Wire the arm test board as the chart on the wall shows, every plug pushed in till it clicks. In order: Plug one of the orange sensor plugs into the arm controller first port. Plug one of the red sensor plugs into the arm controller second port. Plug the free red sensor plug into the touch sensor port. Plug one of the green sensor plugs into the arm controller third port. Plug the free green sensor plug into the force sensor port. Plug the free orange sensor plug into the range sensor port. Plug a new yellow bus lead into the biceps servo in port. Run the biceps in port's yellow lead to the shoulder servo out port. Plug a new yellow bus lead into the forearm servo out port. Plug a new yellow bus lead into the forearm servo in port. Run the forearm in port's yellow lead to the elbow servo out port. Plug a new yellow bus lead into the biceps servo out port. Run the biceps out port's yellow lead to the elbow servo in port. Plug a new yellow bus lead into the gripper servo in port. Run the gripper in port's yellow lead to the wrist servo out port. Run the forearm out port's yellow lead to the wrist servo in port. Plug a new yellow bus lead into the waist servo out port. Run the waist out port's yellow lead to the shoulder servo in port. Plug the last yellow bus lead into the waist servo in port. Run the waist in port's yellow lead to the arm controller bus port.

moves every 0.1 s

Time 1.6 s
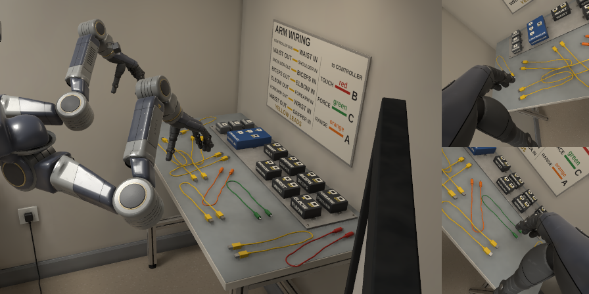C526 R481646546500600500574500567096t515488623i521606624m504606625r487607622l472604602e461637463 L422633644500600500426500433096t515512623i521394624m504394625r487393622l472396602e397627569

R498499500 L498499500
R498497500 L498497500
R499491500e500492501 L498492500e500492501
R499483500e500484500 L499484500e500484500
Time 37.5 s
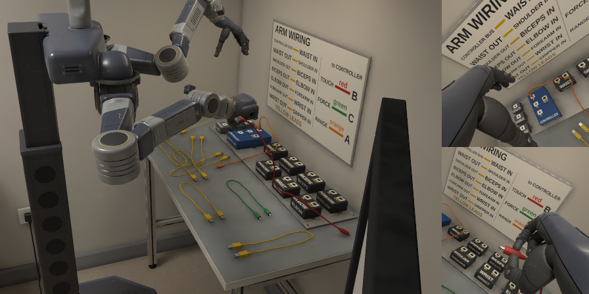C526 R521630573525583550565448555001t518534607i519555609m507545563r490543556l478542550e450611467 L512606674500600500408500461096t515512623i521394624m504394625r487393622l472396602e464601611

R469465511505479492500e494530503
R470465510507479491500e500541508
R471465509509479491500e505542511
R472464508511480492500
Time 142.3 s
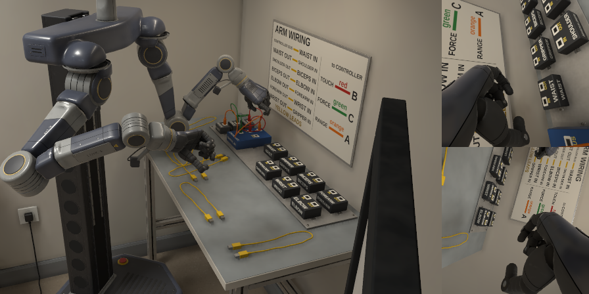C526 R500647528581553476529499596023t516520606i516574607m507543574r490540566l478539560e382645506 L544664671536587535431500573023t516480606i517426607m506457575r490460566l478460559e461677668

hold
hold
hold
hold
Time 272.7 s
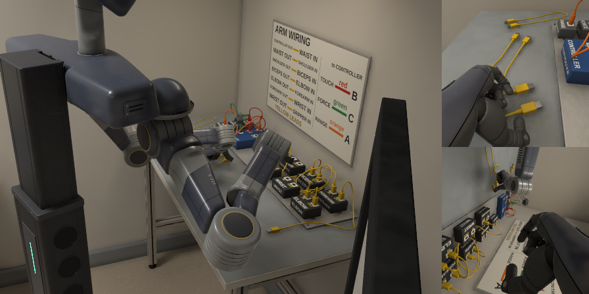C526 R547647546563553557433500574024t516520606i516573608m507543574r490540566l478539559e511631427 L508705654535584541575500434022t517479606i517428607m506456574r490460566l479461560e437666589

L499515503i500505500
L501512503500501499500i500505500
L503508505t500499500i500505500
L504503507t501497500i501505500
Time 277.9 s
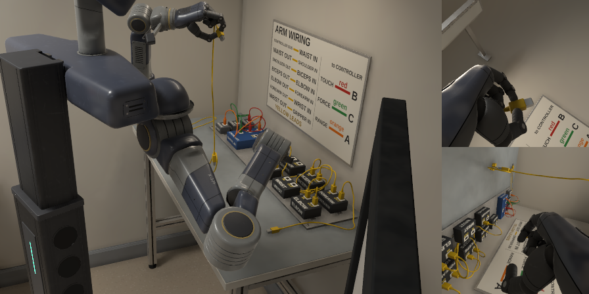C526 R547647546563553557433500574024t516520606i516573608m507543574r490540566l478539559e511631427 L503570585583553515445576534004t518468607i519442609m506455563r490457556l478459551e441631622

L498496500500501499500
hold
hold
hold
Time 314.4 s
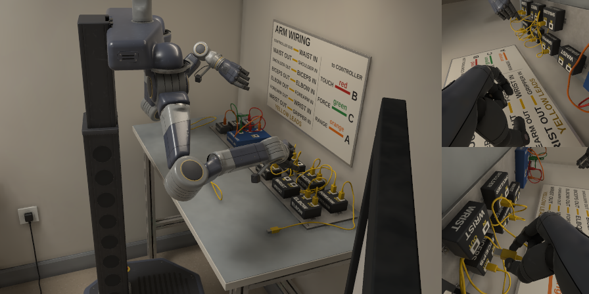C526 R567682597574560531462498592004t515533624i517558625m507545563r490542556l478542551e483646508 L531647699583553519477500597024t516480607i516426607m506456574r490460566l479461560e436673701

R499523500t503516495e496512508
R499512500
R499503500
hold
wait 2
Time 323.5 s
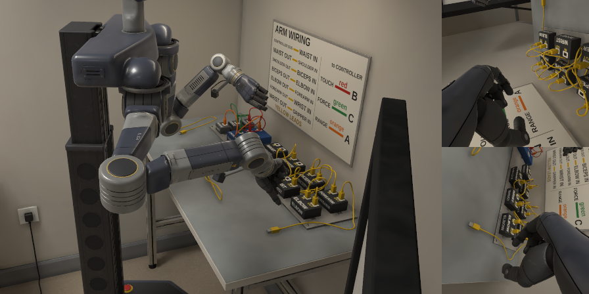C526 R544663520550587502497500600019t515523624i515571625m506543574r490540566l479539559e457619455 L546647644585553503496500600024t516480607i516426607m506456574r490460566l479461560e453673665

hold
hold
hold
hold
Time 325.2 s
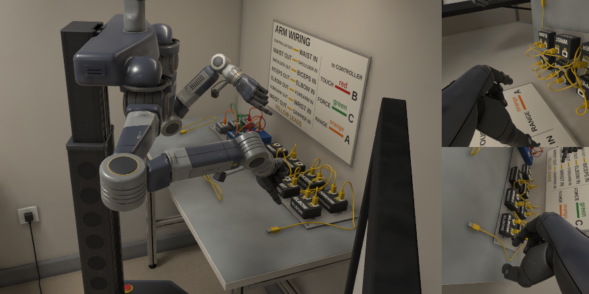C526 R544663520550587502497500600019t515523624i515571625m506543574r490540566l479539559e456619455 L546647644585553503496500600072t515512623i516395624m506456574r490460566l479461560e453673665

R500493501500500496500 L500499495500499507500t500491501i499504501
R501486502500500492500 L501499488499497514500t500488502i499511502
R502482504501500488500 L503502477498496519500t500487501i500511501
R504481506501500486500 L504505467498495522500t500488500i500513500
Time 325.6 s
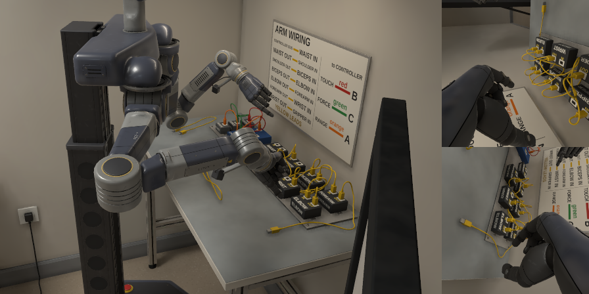C526 R545658521559581502497500600019t515523624i515571625m506543574r490540566l479539559e453621455 L547648639573568505493500600056t515501625i515405626m506456574r490460566l479461560e461667674

R506481506501500484500e489508503 L505509458497495525500t500490500i500511500
R507482506501500483500 L506513451496495527500t500489500i500512500
R506485506500500484500 L507515447495494527500t500488500i500512500
R505487505500499486500 L507516446495494527500t500496500i500503500
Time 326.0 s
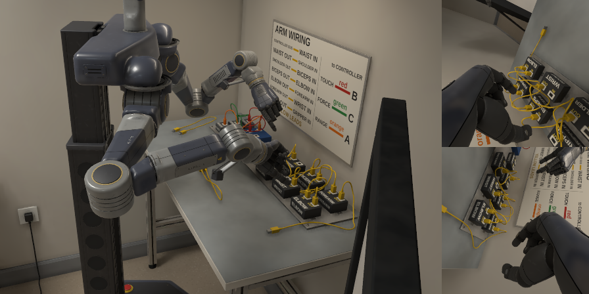C526 R549650524577564502497500600019t515523624i515571625m506543574r490540566l479539559e448625457 L548654618540591506484500599035t515488625i515419625m506456574r490460566l479461560e483657678

R503491504501499488500 L507518446494495526500t501485498i501514498m500500498r500500498l500499498e544485481
R501494503501500490500 L507520446493495525500t500498500i500503500m500500501r499500500l500499500e537490476
L507522446493494524500t500498500i500502500m500500501e531494470
L507523446493494524500r500500501l500500501e526497467
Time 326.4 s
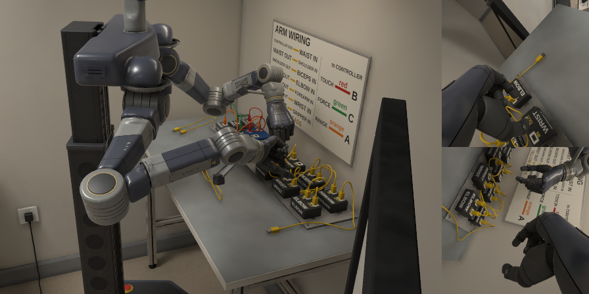C526 R551647525585553503496500600019t515523624i515571625m506543574r490540566l479539559e445631459 L550664594501600501476499597025t515481624i515426625m506456574r490460566l479460559e501652667

L507525447492495523500e522499465
L507527448492495522500e518500464
L506528449492495522500e514500463
L506530451491495521500e511500461
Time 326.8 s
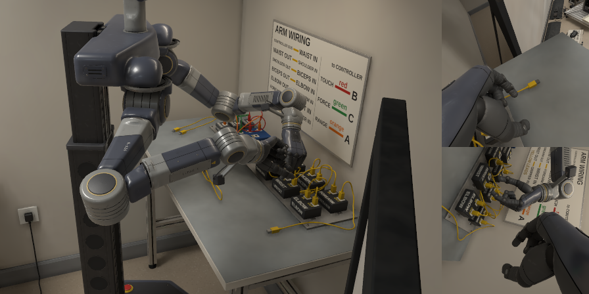C526 R551647525585553503496500600019t515523624i515571625m506543574r490540566l479539559e445631459 L552675570466594491470499595026t515482624i515425625m506456575r490460566l479461560e509651650

L506532455491495519500e508500462
L505532461492495516500
L504531469494496511500
L502530476496497506500
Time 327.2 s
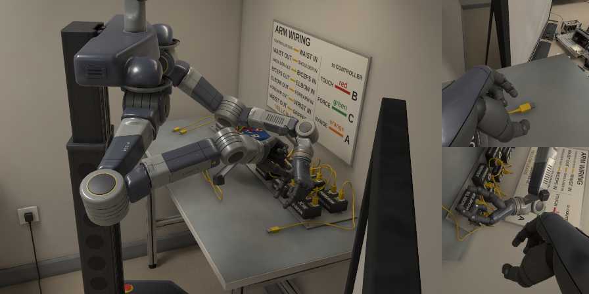C526 R551647525584553503496500600019t515523624i515571625m506543574r490540566l479539559e445631459 L553689551444581480464499593026t515482624i515425625m506456575r490460566l479461560e513650633

L501528484498498503500
L500524492
L500513497
L499504500
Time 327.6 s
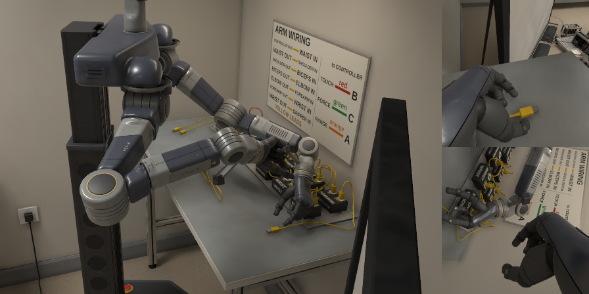C526 R551647525585553503496500600019t515523624i515571625m506543574r490540566l479539559e445631459 L553698546442578478463499593026t515482624i515425625m506456575r490460566l479461560e512649626

hold
hold
hold
hold
L500499501
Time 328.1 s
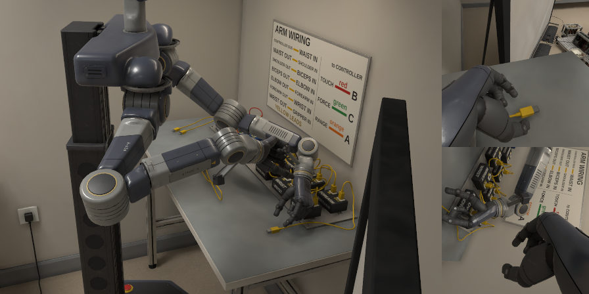C526 R550647525585553503496500600019t515523624i515571625m506543574r490540566l479539559e445631459 L553699546443579477463500593026t515482624i515425625m506456575r490460566l479461560e512649626

L500498501
hold
hold
hold
L494505498t500494500i500504500
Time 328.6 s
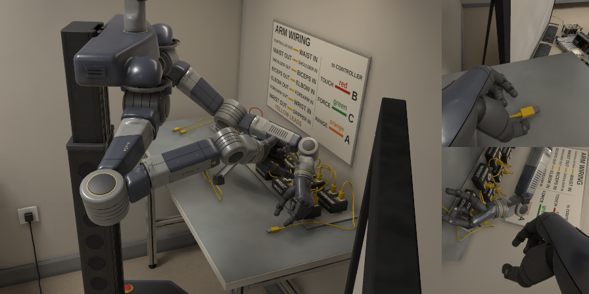C526 R551647525585553503496500600019t515523624i515571625m506543574r490540566l479539559e445631459 L553698546443579477463500593026t515482624i515425625m506456575r490460566l479461560e512649626

L490512495
L491514496i500504500
L495512499t500495500i500504500
L497509500t500496500i500504500
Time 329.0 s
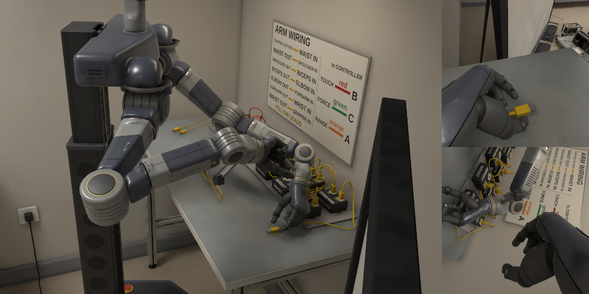C526 R550647525585553503496500600019t515523624i515571625m506543574r490540566l479539559e445631459 L551704544443579477463500593018t515475624i515429625m506456575r490460566l479461560e511651625

L498506500t500496500i500504500
L499503501t500496500i500504500
Lt500496500i500504500
L499499501t500496500i500504500
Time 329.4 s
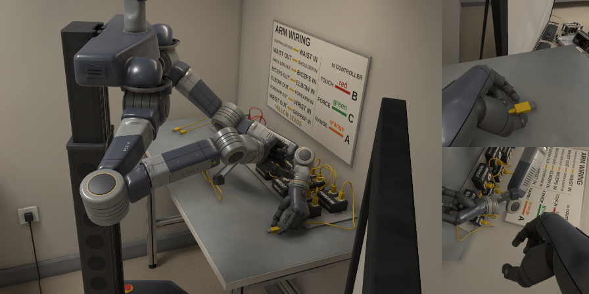C526 R551647525585553503496500600019t515523624i515571625m506543574r490540566l479539559e445631459 L551706544443579477463500593010t515470624i515434625m506456575r490460566l479461560e510651624

Lt500496500i500505500
Lt500496500i500505500
Lt499495500i500505500
Lt500499500i500501500
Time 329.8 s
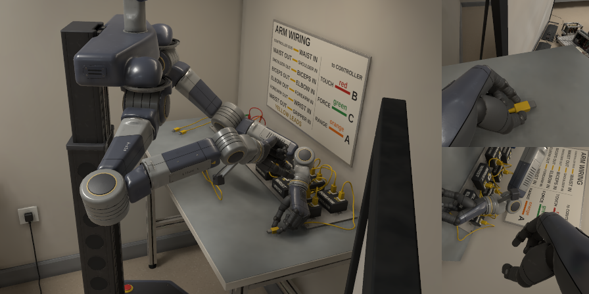C526 R551647525585553503496500600019t515523624i515571625m506543574r490540566l479539559e445631459 L551706544443579477463500593004t515467625i515438626m506456575r490460566l479461560e510651624

Lt500493498i501507498m500500499r500500499l500500499
L498498501t501487495i502513495m500500497r500500497l500500497
L499491501t502479492i504520492l501500497
L500483502t503479491i504521491m500500497r500500497
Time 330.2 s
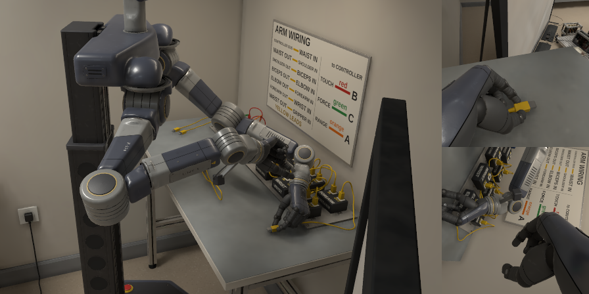C526 R551647525585553503496500600019t515523624i515571625m506543574r490540566l479539559e445631459 L551703544443579477463500593002t515465624i517440625m507456572r490460563l479461557e510652625

L501473503t503478491i504521491m500500497r500500497l501499498
L501466504500500499500m500500497l500500498e506494513
L503458507501500496500i501522491m500500497r500500497l500500498
L506451509503500493500t504479492m500500497r500500497l500500498
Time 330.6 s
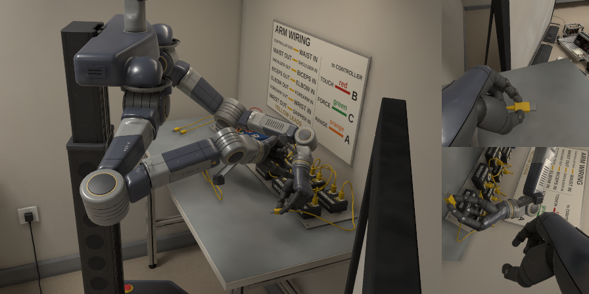C526 R551647525585553503496500600019t515523624i515571625m506543574r490540566l479539559e445631459 L552687546446582478462500593002t514464624i515440625m507456568r490460560l479460554e512650631

L508447512503500490500
L509445515502500488500t505479492m500500497r500499498l500499498
L509446519498499485500e505489523
L510449521493499481500e500495527
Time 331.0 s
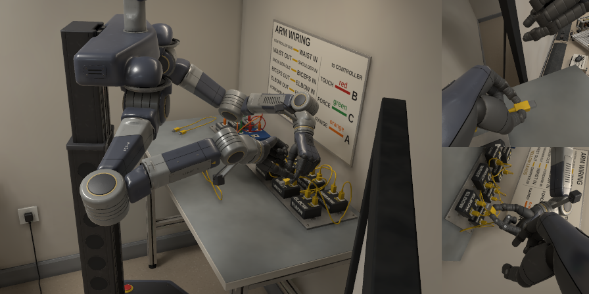C526 R551647525585553503496500600019t515523624i515571625m506543574r490540566l479539559e445631459 L558664553465591477462509592002t516465624i516440625m507456565r490459558l478459552e515645639

L510452523491498479500m500499498r500499499l500499499
L511453524491497478500
L511456525492495477500
L510459526494494477500t502478492m500500499r499499499l500500499
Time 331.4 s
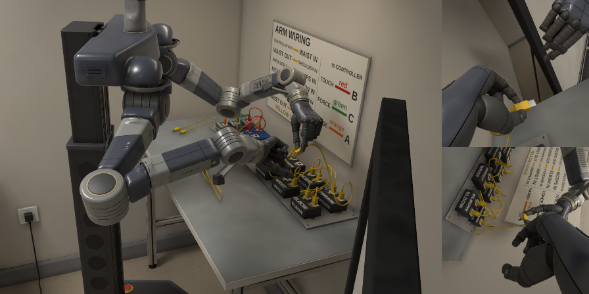C526 R551647525585553503496500600019t515523624i515571625m506543574r490540566l479539559e445631459 L565644563500593464464534587003t517465624i516440625m507455563r490459557l478458552e512646651

L509463528496492476500
L508469530498490475500
L505481532503488474500e482511521
L499493532508487475500
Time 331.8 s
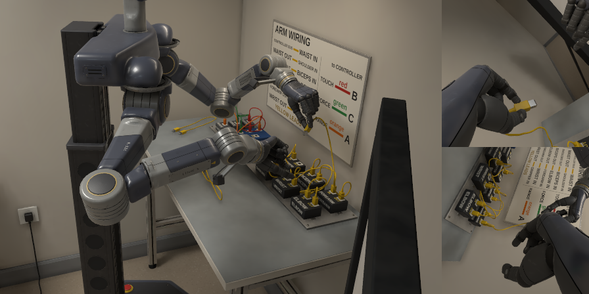C526 R551647525585553503496500600019t515523624i515571625m506543574r490540566l479539559e445631459 L570633576541586468466547582003t516465624i516440625m507455563r490458556l478458551e506650660

L486510529513488479500
L475525526517489483500
L470535522519491487500
L469540518520493490500
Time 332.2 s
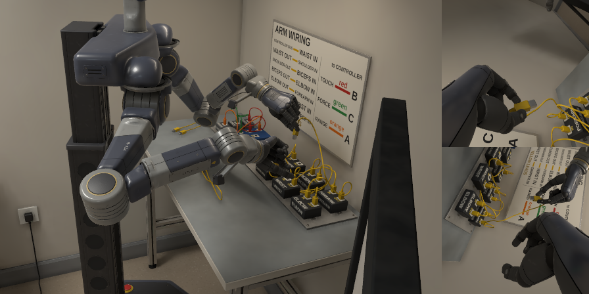C526 R550647525585553503496500600019t515523624i515571625m506543574r490540566l479539559e445631459 L560644588564576496464534587003t516465624i516440625m507455563r490458556l478458551e491661664

L472544516521495493500
L476547516522496495500e455524492
L483549517522497496500e454520491
L490549517520498497500e456515492
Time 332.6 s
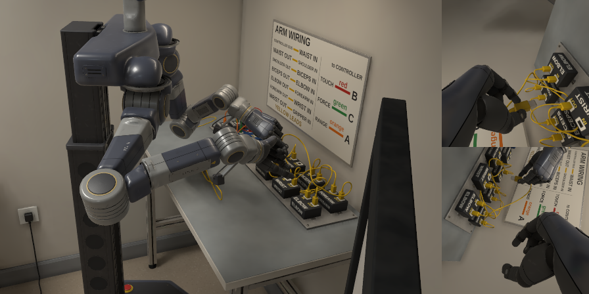C526 R550647525584553503496500600019t515523624i515571625m506543574r490540566l479539559e445631459 L552665596571567523461509592003t516465624i516440625m507455563r490458556l478458551e470673660

L500546517515499498500e464509498
L508541517509500498500e475502506
L514534516
L518526515
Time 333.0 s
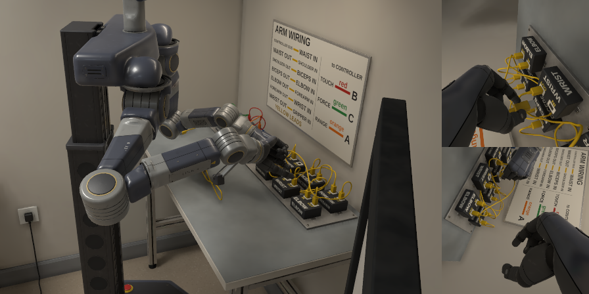C526 R550647525585553503496500600019t515523624i515571625m506543574r490540566l479539559e445631459 L557681603572562531461500592003t516465624i516440625m507455563r490458556l478458551e459674662

L517519512500500500500
L515513509
L508506504
L501501501
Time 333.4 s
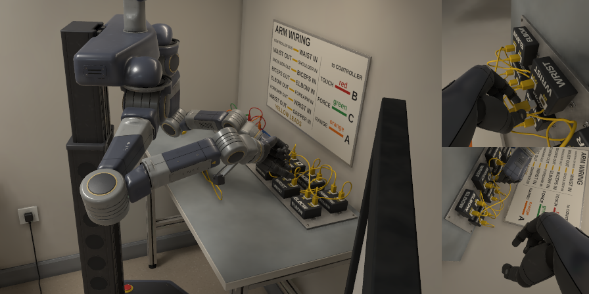C526 R551647525585553503496500600019t515523624i515571625m506543574r490540566l479539559e445631459 L562686606572562531461499592003t516465624i516440625m507455563r490458556l478458551e461673664

hold
L499499501
L500500501
L500504501500501498500t501479492r500499499
L500508502
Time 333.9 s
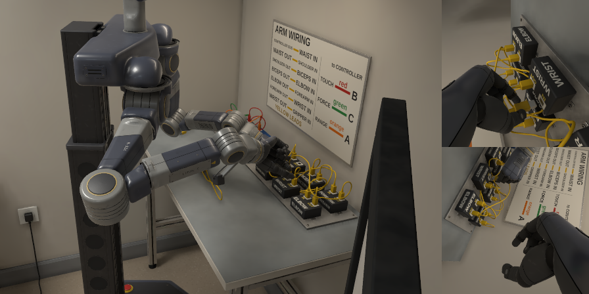C526 R551647525585553503496500600019t515523624i515571625m506543574r490540566l479539559e445631459 L563688606573561530462500592003t516465624i516440625m507455563r490457556l478458551e460673664

L500508502500501499500
L500506500
L499505500
L498504500
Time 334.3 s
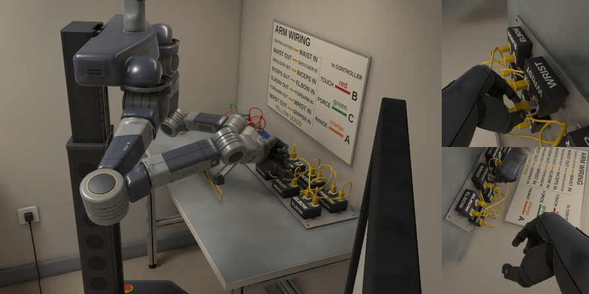C526 R551647525585553503496500600019t515523624i515571625m506543574r490540566l479539559e445631459 L563690606574560530462500593002t516465624i516440625m507455563r490457556l478458551e459673664

L498503501
L498503501
L499502501
L500502501
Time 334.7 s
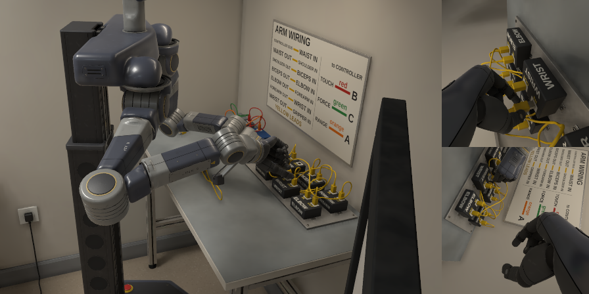C526 R550647525585553503496500600019t515523624i515571625m506543574r490540566l479539559e445631459 L563691606574560530462500593002t515465624i516440625m507455563r490457556l478458551e458673664

hold
hold
L500499502497500508500
L501498503494500516500
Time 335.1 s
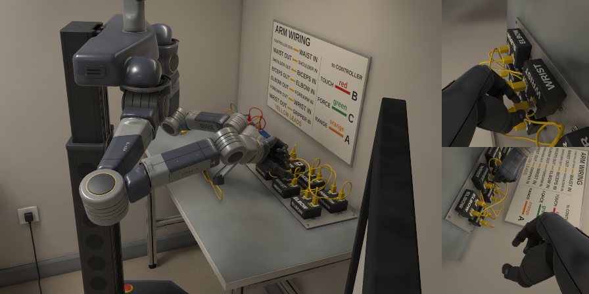C526 R550647525585553503496500600019t515523624i515571625m506543574r490540566l479539559e445631459 L563691606569567528462500593002t515465624i516440625m507455563r490457556l478458551e461672665

L502497503492500519500
L501497502491500519500
L501498502492500519500
L501498502492500519500
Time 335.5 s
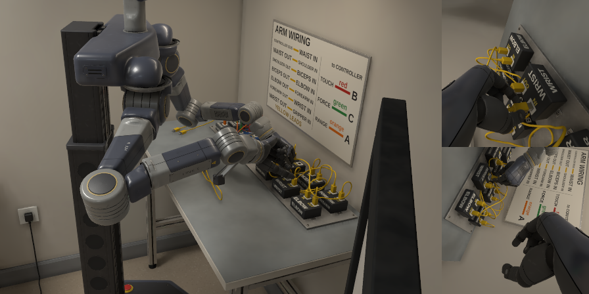C526 R551647525585553503496500600019t515523624i515571625m506543574r490540566l479539559e445631459 L563691607546587519462500593002t515465624i516440625m507455563r490457556l478458551e475666672

L501498502492500519500
L502498502492500517500t503478491
L501501501495500510500
L499504500
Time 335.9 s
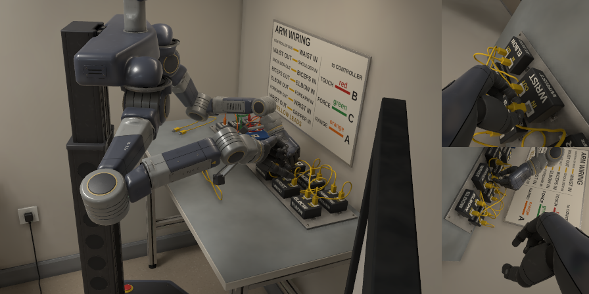C526 R551647525584553503496500600019t515523624i515571625m506543574r490540566l479539559e445631459 L563691607528595511462501593000t513463624i516441625m507455563r490457556l478458551e484660673

L498505500
L498507501
L499506501500500501500
hold
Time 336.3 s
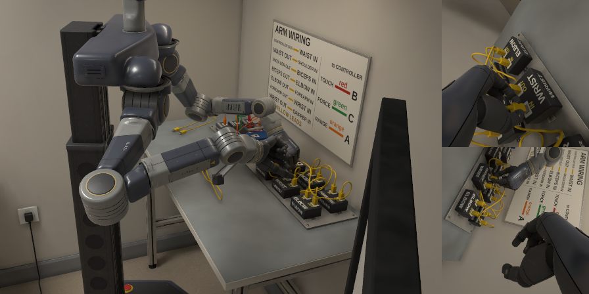C526 R550647525585553503496500600019t515523624i515571625m506543574r490540566l479539559e445631459 L563692606527596510462501593001t513463623i516439625m507455563r490457556l478458551e483661673

L499504501
hold
L498503502500500500500t505475490i505527488
L498504502497500499500t506469485i507533483
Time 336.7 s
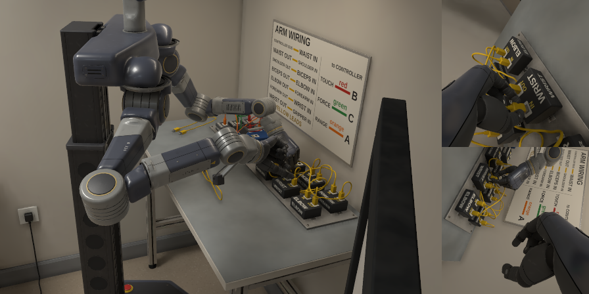C526 R550647525585553503496500600019t515523624i515571625m506543574r490540566l479539559e445631459 L563692606528596510462502593001t513463623i515439625m507455563r490457556l478458551e483661673

L498504503494500498500t506468485i507534483
L498504503493500497500t506468484
L498504503494500497500
L498505502497500498500
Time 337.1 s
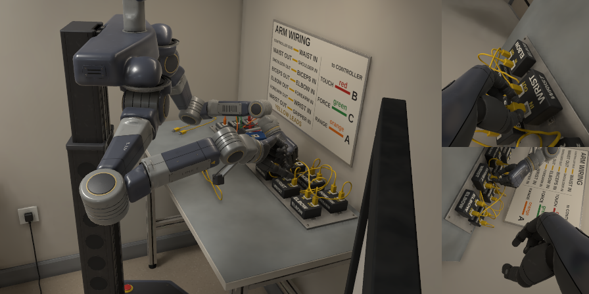C526 R550647525585553503496500600019t515523624i515571625m506543574r490540566l479539559e445631459 L563692607532595501462512592001t513463623i515439626m507455563r490457556l478458551e477664673

L499507501
L499509501
L499510502
L499512502500500501500
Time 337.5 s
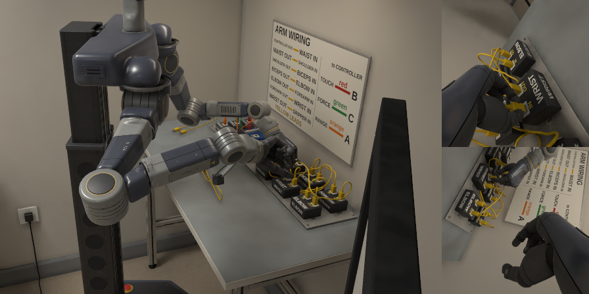C526 R550647525585553503496500600019t515523624i515571625m506543574r490540566l479539559e445631459 L562693607533595500462513592000t512462623i515439626m507455563r490457556l478458551e476665672

L499513502
L500514502
L500512502
L499513503
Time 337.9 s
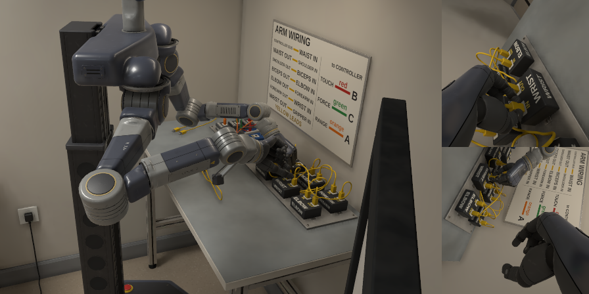C526 R550647525585553503496500600019t515523624i515571625m506543574r490540566l479539559e445631459 L562694607533594499462514592000t511462623i515438626m507455563r490457556l478458551e475665672

L500514503
L500514502
hold
hold
L500505501501500501500t507474488i506532484m500500501r500500501l500500501
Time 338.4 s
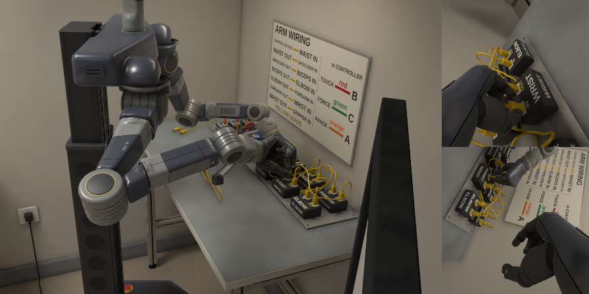C526 R550647525585553503496500600019t515523624i515571625m506543574r490540566l479539559e445631459 L562694607533594499462514592000t511461622i515438626m507455563r490457556l478458551e474666672

L499498501500500500500t505490496i503517493m500500502r500501504l501501503
L499497501t504508501i500499499m500500506r500502508l501502507
L498496501t503515502i499492500m500501506r500502505l501502504
R497498501500500499500 L496490501t503516502i499491500r500501503
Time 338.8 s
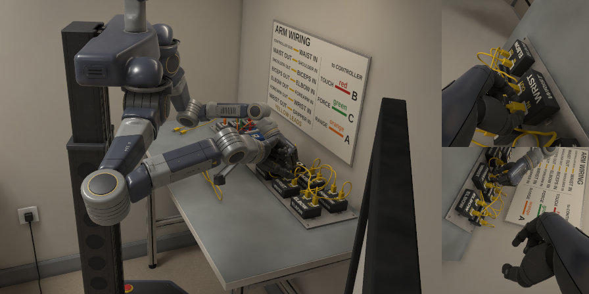C526 R551647525584553503496500600019t515523624i515571625m506543574r490540566l479539559e445631459 L562693607533594499462514592008t514468623i515435625m507456568r490459562l479461556e474666672

L494482501t501511501i500492500m499500503r500500504l500500502
L492474502t500503500i500498500r500500503l500500503e503493509
L488469504502499499500m500500502e502492510
L481465505505495497500m500500502r500500501e498495508
